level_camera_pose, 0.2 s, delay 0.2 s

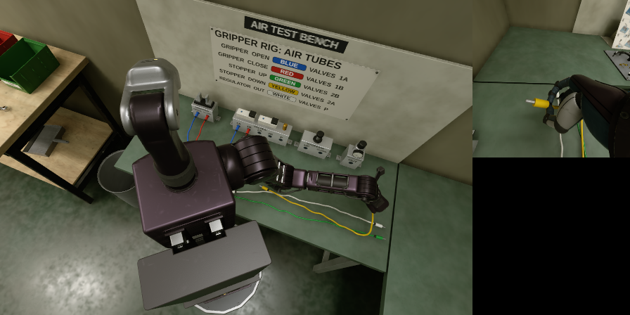R 517 912 313, 20 86 47, 70 21 -69, 0, tips 13 30 90, 19 45 92, 6 38 53, -8 36 47, -18 35 43. Base. Camera 1046, 1 89 46, 100 -1 0
R629728328520586547570521431000t500500500i500500500m500500500r500500500l500500500 B500500500

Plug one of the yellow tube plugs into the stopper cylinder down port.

R609734344502587549578529445000t502510495i498492495r499500501
